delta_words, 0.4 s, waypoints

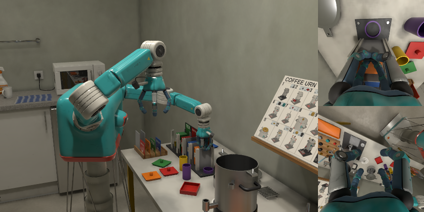R -21 306 1167, 0 100 0, 0 0 100, 60, tips 0 -37 123, 36 0 123, 0 36 123, -36 0 123. L 231 658 1678, 6 100 4, -44 6 -89, 1, tips 0 7 122, 7 0 123, 0 -8 123, -7 0 122. Base. Camera 784, -1 24 97, 100 2 0

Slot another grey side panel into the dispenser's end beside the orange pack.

R right 2 tipaway 0 close 1t500500500i500500500m500500500r500500500 L tipaway 0 open 1t500501500i501500500m500499500r499500500 B500500500
